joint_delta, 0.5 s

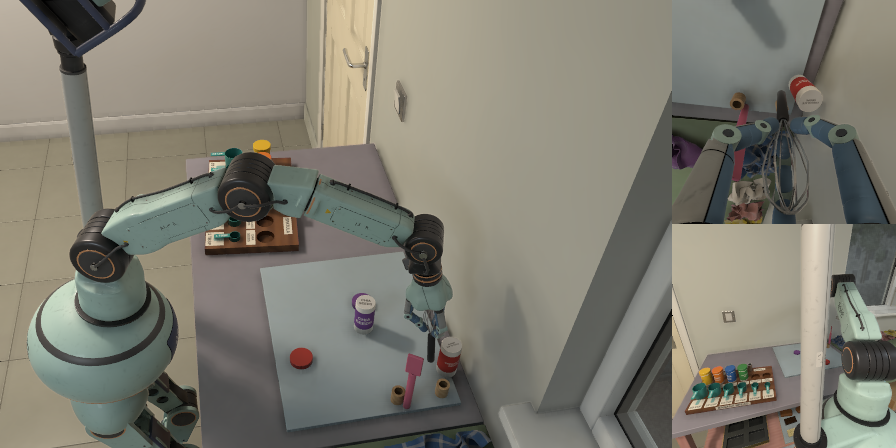R joints 20 46 57 1 61 -2, 648 -232 190, 17 -7 -98, 94 -29 18, 16, tips 0 -15 146, 14 9 145, -14 8 146. Torso joints 308. Base. Camera 223 -1117 1344, 17 72 -67, 98 -19 4

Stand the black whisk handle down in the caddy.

R487479536501488503485t500510496i493495497m511491494 B500500500
